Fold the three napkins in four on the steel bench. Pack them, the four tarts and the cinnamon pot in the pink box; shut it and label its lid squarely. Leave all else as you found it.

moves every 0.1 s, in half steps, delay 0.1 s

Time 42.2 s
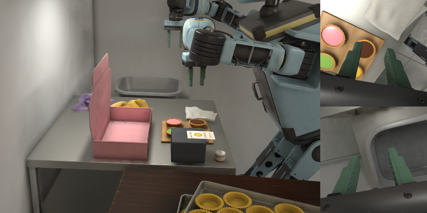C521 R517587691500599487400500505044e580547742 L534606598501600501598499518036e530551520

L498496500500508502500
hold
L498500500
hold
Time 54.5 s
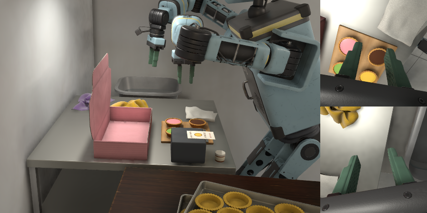C521 R490602661488599494470502595044e546531722 L524605601500600500599500513036e520550523

R493472539484522515500e551486540
R493470539482522517500e555488541
R496466538480524518500e558492542
R500466537478526518500e562496542
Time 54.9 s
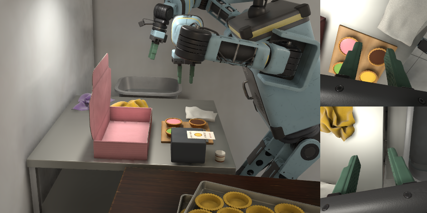C521 R488595669475596487485510598044e556529730 L524605601500600500599500513036e520550523

R502464535474526517500e564502543
R504464529469524518500e568510544
R507464524466524517500e569518542
R510462519463522519500e569528542
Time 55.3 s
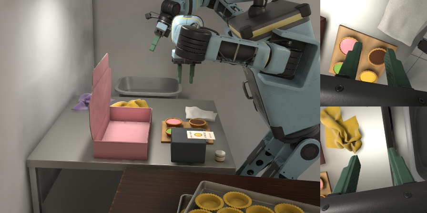C521 R489587677457586473503532595044e574530741 L524605601500600500599500513036e520550523

R512460513459522518500e569532540
R515460505455520517500e566542537
R516460501455516517500e562552534
R516460500453514516500e555558529
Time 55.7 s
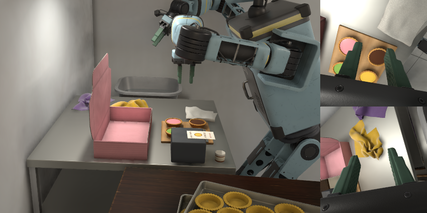C521 R491579679442571459511557582044e585536748 L524605601500600500599500513036e520550523

R516464500454512512500e548564525
R512468503459510511500e536570520
R506480510463508508500e529576517
R500494516471508504500e520576511
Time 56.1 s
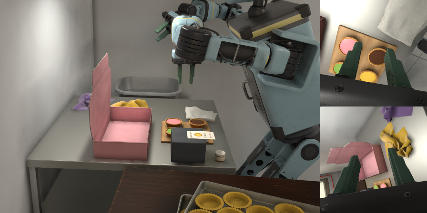C521 R495571679431548445511581557044e596550753 L524605601500600500599500513036e520550523

R493512521477506501500
R485528521484504497500e498578502 Le500502500
R481542520492502492500e488568497
R479552514496498489500e477568493
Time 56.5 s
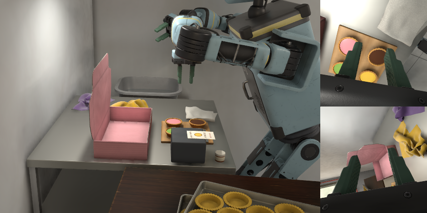C521 R493574684429537440513591540044e597571755 L524605601500600500599500513036e520550523

R477562503499494487500e468568489
R476566489503490486500e458562485
R477564472505486487500e449554481
R480564459507482487500e444546477
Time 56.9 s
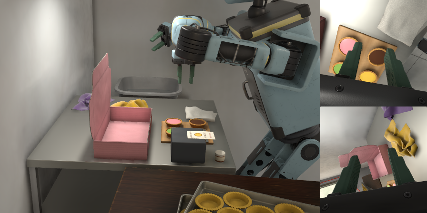C521 R488587683436543437519589541044e588585751 L524605601500600500599500513036e520550524

R483562447509478488500e437542472
R485554437513474488500e431532468
R491550430515470489500e428524466
R494546427516470491500e426514463
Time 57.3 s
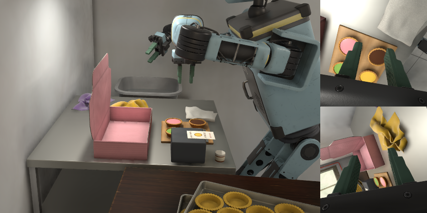C521 R485598673450552431519585550044e577591747 L524605601500600500599500513036e520550524

R496540427518468492500e426506463
R501536429522468493500e427496461
R505532431524468495500e429488458
R504528435525468497500e432480456
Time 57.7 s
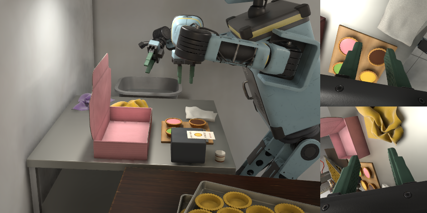C521 R484608657470564429510576564044e561593739 L524605601500600500599500513036e520550524

R507526442527468498500e434476457
R507524450529468498500e438470458
R507518461529470498500e442464457
R505514468531472501500e450462458
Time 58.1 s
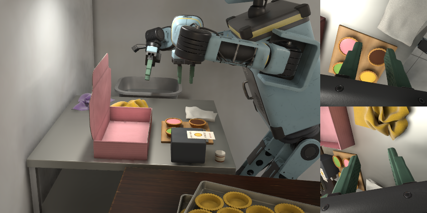C521 R485614645488578438494561579044e547588729 L524605601500600500599500513036e520550524

R504514474531474501500e454460457
R502510482531476501500e458458458
R501506488530478503500e465458462
R501504494530480503500e469458464
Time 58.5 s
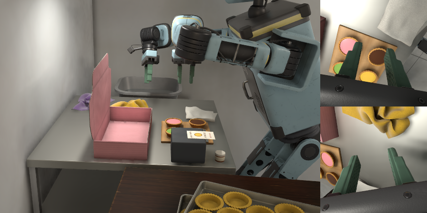C521 R486617639500591459475540588044e535577718 L524605601500600500599500513036e520550524

R498500500528482502500e473458465
R495500503526486504500
R493496505524488503500e482462471
R496498507524488503500
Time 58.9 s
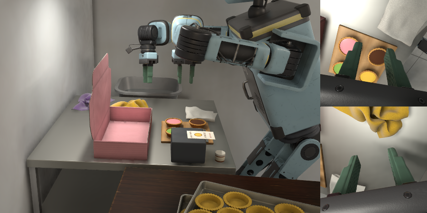C521 R485617639501598478463521591044e530569711 L524605601500600500599500513036e520550524

R494492507522490503500e487466475
R494494507518492502500e490470479
R494494507514494501500e493474484
R496496507512496501500e495482487
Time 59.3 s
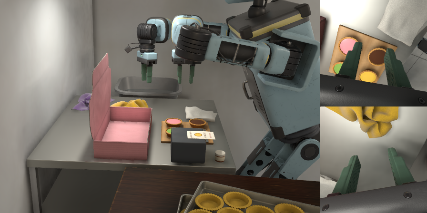C521 R484616640501600492457508590044e528563708 L524605601500600500599500513036e520550524

R497492505510496502500
R499496504508498502500
R500500502504498501500
hold
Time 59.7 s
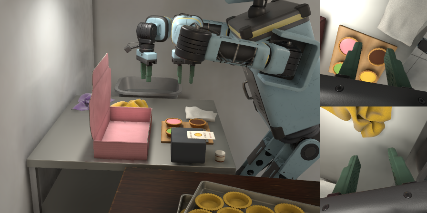C521 R483615641500600500455500589044e527560705 L524605601500600500599500513036e520550524

hold
hold
R500508498500504500500
R499516494500506500496
R500524492500508500500
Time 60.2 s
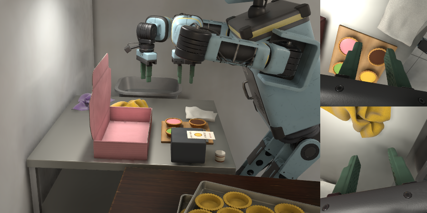C521 R483616641500600500455500589044e527561705 L524605601500600500599500513036e520550524

R500528492500508500500
R500532492500510500500
R500534490500510500495
R500536490500510500500
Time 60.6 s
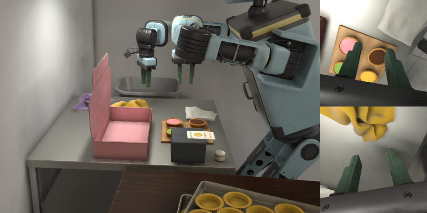C521 R483622639500600500461500592040e526564703 L524605601500600500599500513036e520550524

R500536492500510500500e497512493
R502536492500510500500e497510493
R502534492500508500495
R501532496
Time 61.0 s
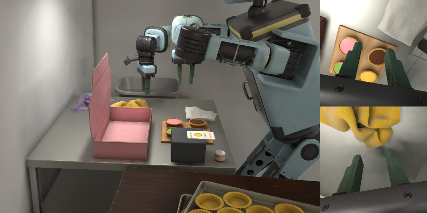C521 R484630637500600500469500595030e525568701 L524605601500600500599500513036e520550524

R498528498500502502500
R500526498
R500526498
R500526500
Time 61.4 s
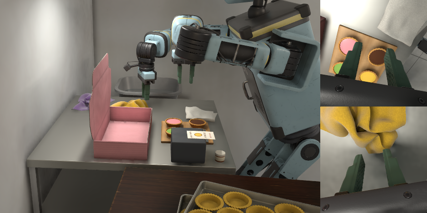C521 R484636637500600500470500595030e525570701 L524605601500600500599500513036e520550524

R500524500
R500524500
R500522500
R500520500
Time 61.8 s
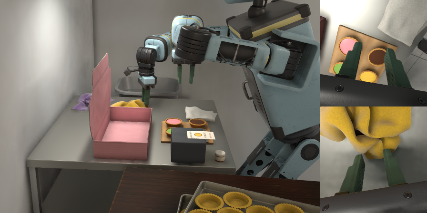C521 R484642637500600500470500595030e525574700 L524605601500600500599500513036e520550524

R500516500
R500512500
R500508500
hold
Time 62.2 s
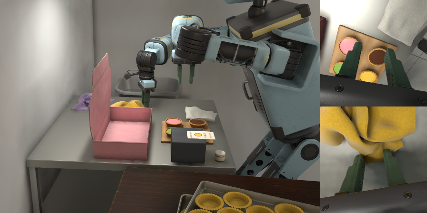C521 R484645637500600500470500595030e525575700 L524605601500600500599500513036e520550524

R500502500
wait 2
R500502500500502498495
R500504500
R500504500500500500500
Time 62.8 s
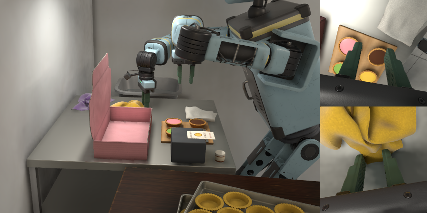C521 R484645637500600500470500596025e525576700 L524605601500600500599500513036e520550524

hold
R500504502500500500494
hold
hold
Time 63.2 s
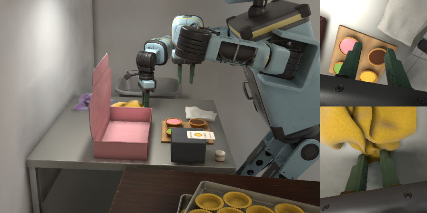C521 R484645637500600500470500596020e525576700 L524605601500600500599500513036e520550524

hold
R500504500500500500494
hold
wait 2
R500504502500500498495
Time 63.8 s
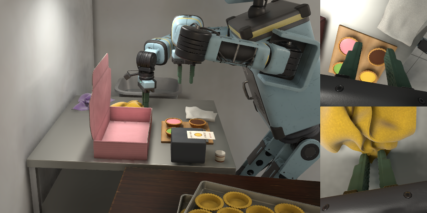C521 R484645637500600500470500596015e525576700 L524605601500600500599500513036e520550524

hold
hold
hold
R500504500500500500497
